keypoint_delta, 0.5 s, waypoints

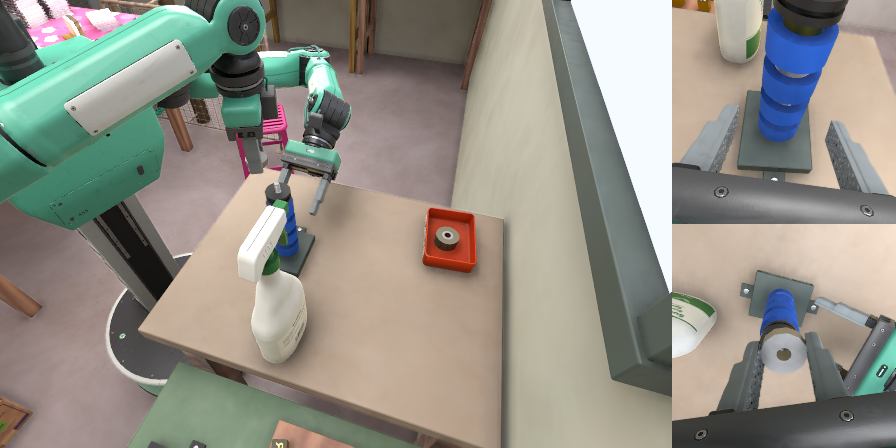R -130 360 455, -1 100 1, -12 -1 99, 34. L -83 511 499, -33 50 -80, -93 0 38, 71. Base. Camera 614, 0 76 66, 100 0 0

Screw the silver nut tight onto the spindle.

R525498494498500534509501466 L527441567499499500499499499 B500500500
